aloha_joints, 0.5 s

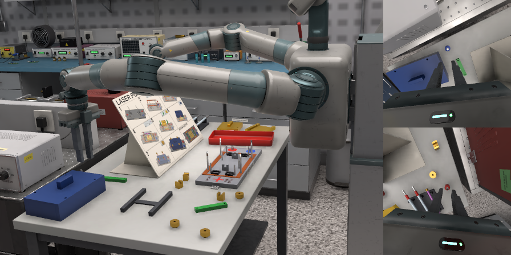R joints 105 32 -117 62 -70 80 -33, 759 -332 81, 0 0 -100, 85 -52 0, 28. L joints 106 30 -116 63 -68 81 10, 758 297 98, -1 -1 -100, -30 -95 1, 28. Torso joints 640. Base. Camera -102 1553 633, 34 -89 -29, -94 -34 -5
[1.859, 0.522, -2.033, 1.095, -1.193, 1.417, 0.180, 0.22, 1.836, 0.565, -2.040, 1.085, -1.220, 1.397, -0.583, 0.22, 0.640, 0.000, 0.000, 0.000]

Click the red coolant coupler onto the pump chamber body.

[1.784, 0.402, -2.015, 0.865, -1.185, 1.429, 0.110, 0.22, 1.838, 0.567, -2.040, 1.088, -1.219, 1.397, -0.581, 0.22, 0.640, 0.000, 0.000, 0.000]
